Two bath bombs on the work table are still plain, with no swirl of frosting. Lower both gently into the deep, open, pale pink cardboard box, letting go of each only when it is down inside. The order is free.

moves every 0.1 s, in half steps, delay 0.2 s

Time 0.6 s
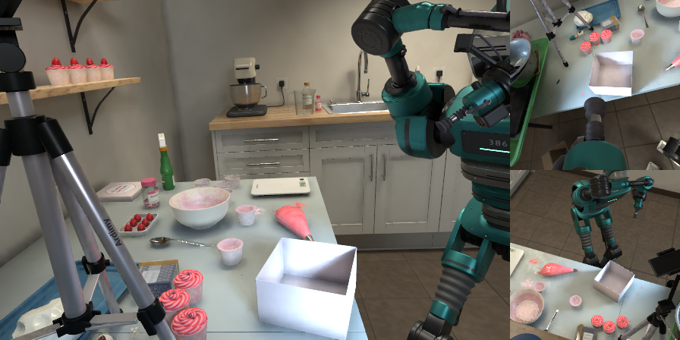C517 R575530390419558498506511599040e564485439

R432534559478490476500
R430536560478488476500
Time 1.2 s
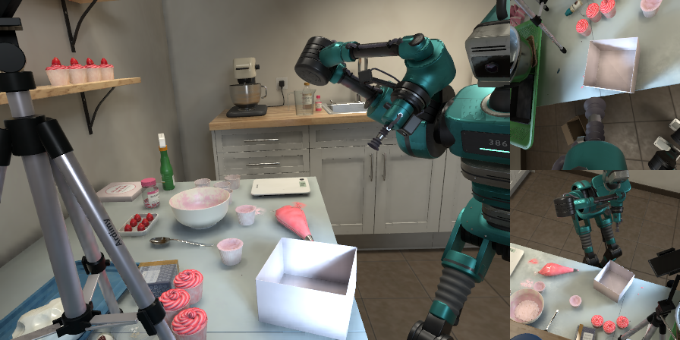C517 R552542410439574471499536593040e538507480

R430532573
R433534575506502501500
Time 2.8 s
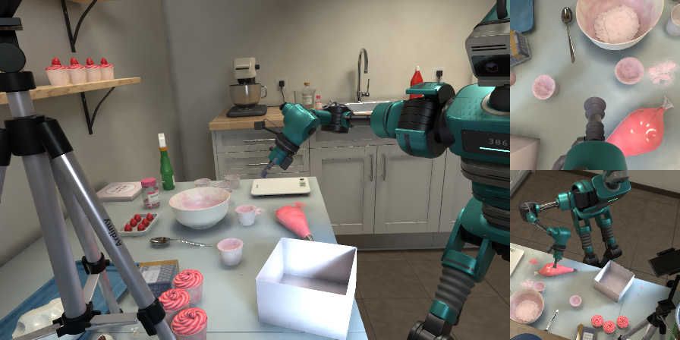C517 R500577480440580507512500599040e567548534

R472566557499502468500
R478556545497500475500
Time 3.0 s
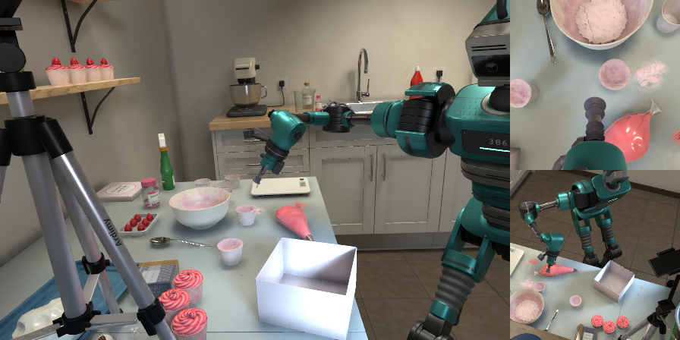C517 R497584487451586510513496599040e567547534

R487540529497500482500e496504498
R493522515
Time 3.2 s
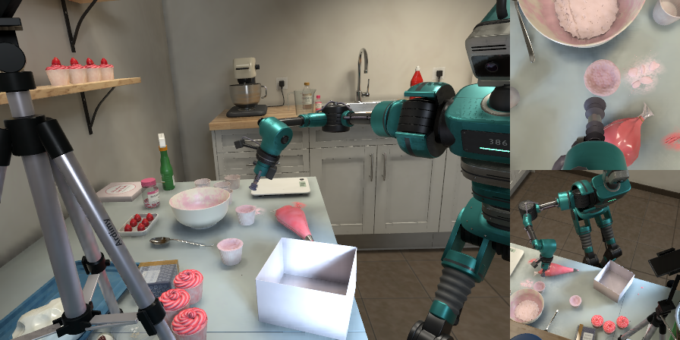C517 R494591493460591509513496599040e566546534

R496508505
R501502502500500500500
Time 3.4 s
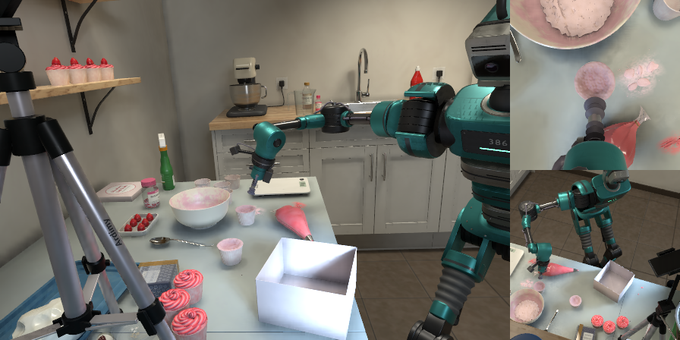C517 R493593494463593508513496599040e565547533

hold
R500500500
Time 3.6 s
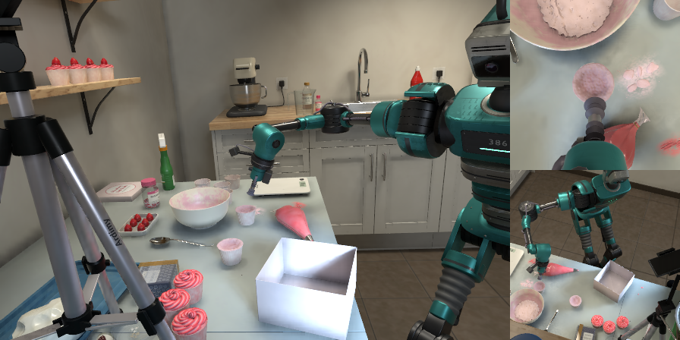C517 R493594495463593508512496599040e565547533

R494504499498500494500
R487514499496500481500
R484524499494500472500
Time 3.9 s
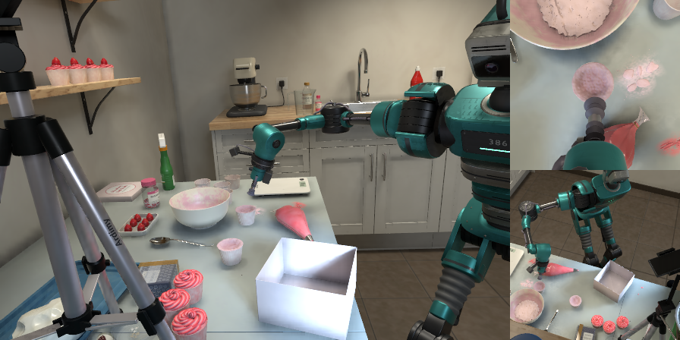C517 R493594495464593508512496599040e565547533

R484530502493500470460
R486532501492500469500
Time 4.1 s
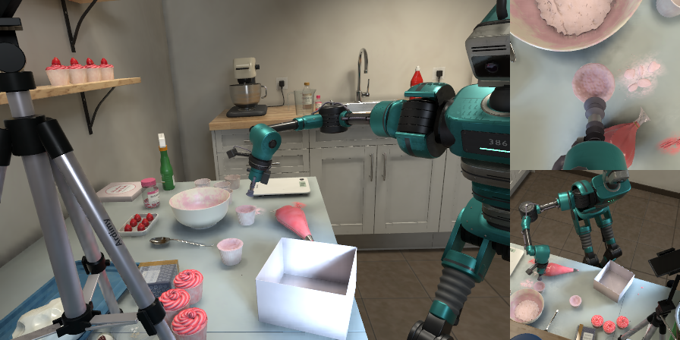C517 R491596495473596506512497599040e560545530

R488534501492500469500
R493530500494500475500
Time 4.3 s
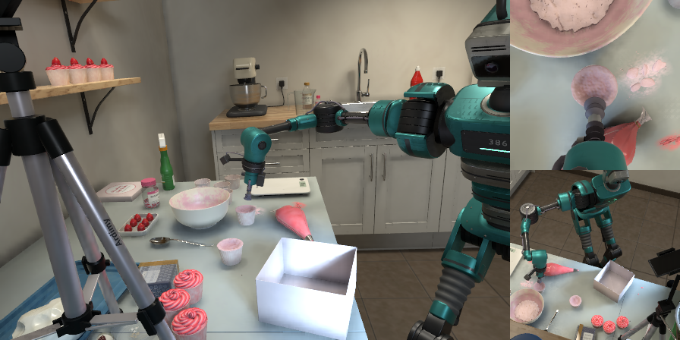C517 R490599495484599504512498599040e556544526

R497526500497500485500
R497522500
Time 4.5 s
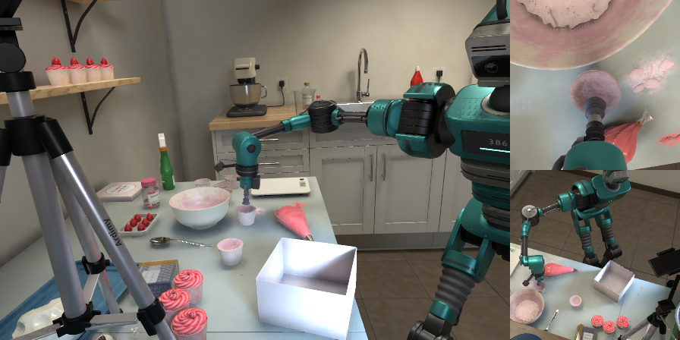C517 R488603495496600501512499599000e552543523

R498518501
R500510500
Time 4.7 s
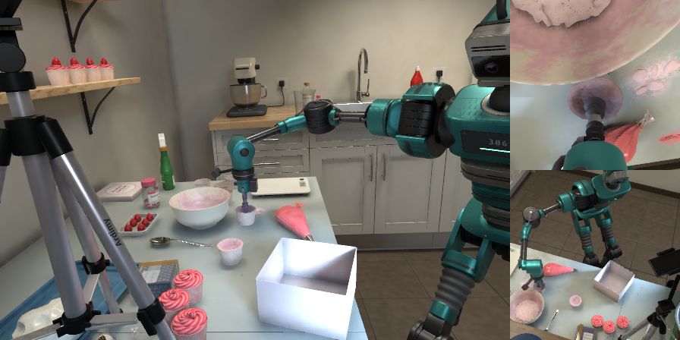C517 R488606495500600500512500599000e550542521

hold
hold
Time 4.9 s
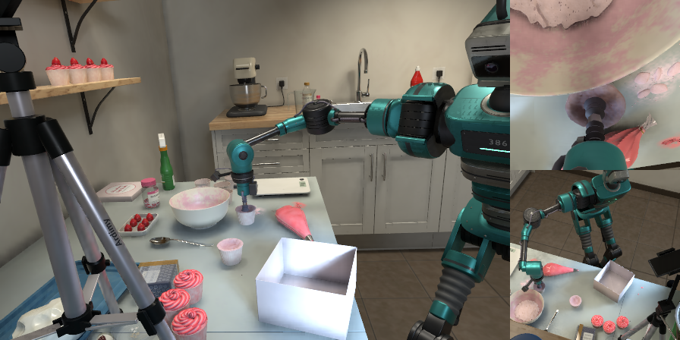C517 R488608495500600500512500599000e550543521

R500486500
R500466500
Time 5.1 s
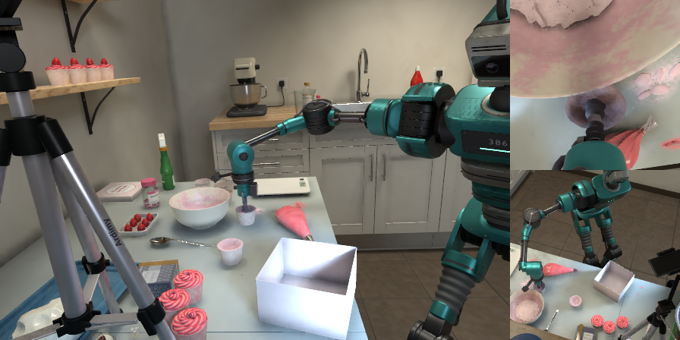C517 R488608495500600500512500599000e550543521

R500440500
R500418497
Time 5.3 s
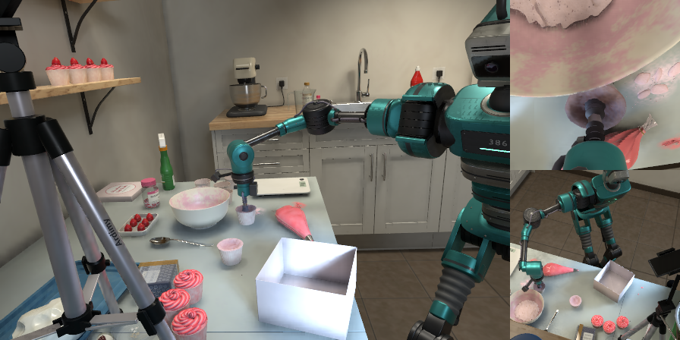C517 R488605495500600500512500599000e551542522

R505406486
R510406473
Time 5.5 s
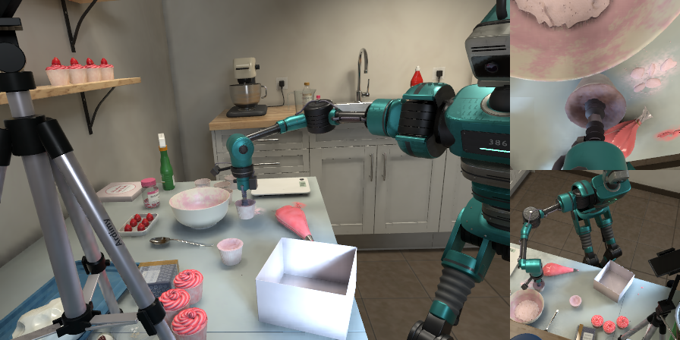C517 R488598495500600500512500599000e552542523

R516420451
R523436429
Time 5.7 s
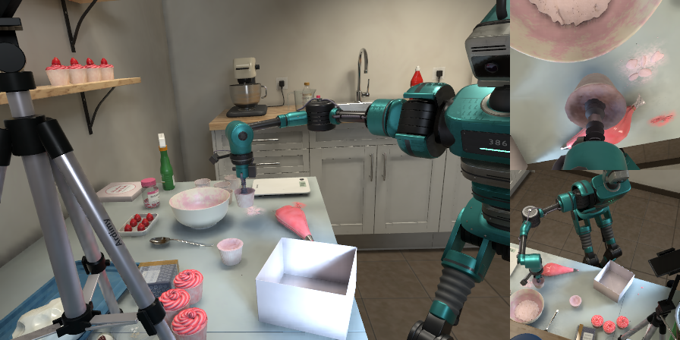C517 R488590494500600500512500599000e552541523

R530462415
R532482408499500498500
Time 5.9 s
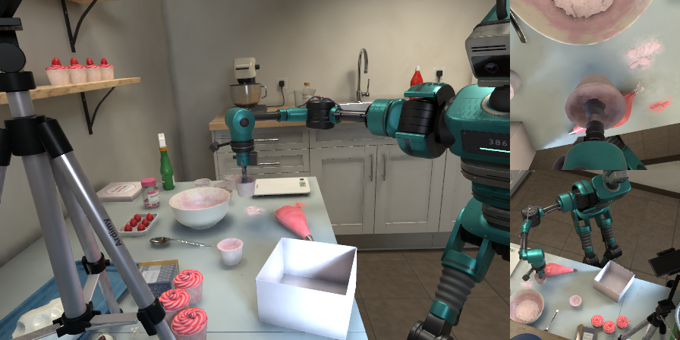C517 R491579487500600500512500599000e551540522

R533492402
R533498402
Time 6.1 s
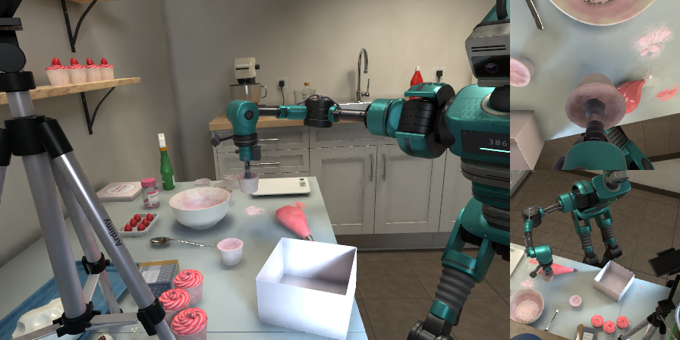C517 R494576477500600500512500599000e548538519

R534500404
R534500404
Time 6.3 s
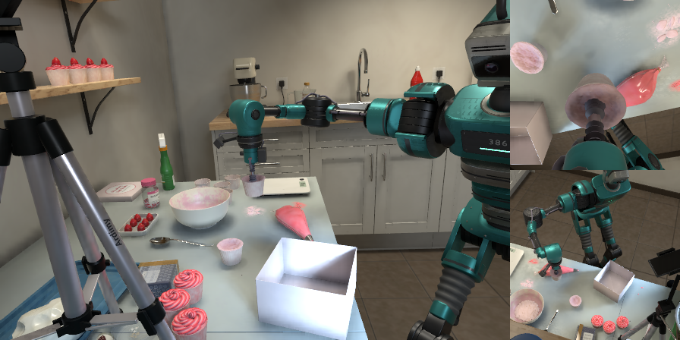C517 R498575466500600500512500599000e545537515

R535500401
R533500402
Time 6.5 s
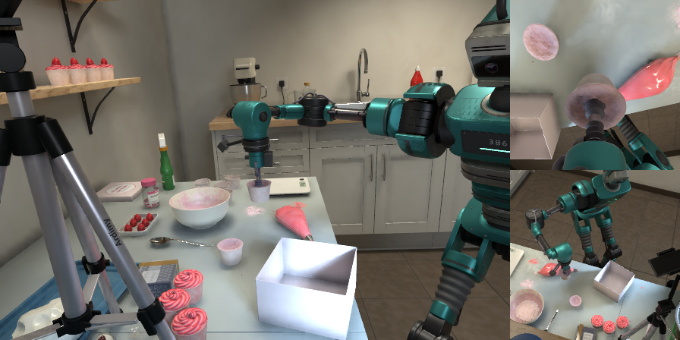C517 R502575455500600500512500599000e542536510

R534498404
R534498404
